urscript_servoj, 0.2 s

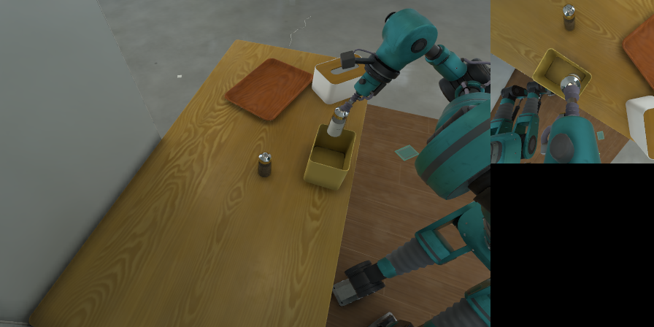R joints -39 26 109 136 -80 96 -20, 132 -413 200, 44 -9 -90, 0 -99 10, 0. Torso joints 340. Camera 516 -80 638, -20 -54 -82, -92 40 -4
servoj([-0.6873, 0.4532, 1.9015, 2.3664, -1.3889, 1.6711, -0.3458])
rq_move(255)
set_torso([0.340])

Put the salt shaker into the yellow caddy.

servoj([-0.6346, 0.3809, 1.7881, 2.3919, -1.4760, 1.6352, -0.4139])
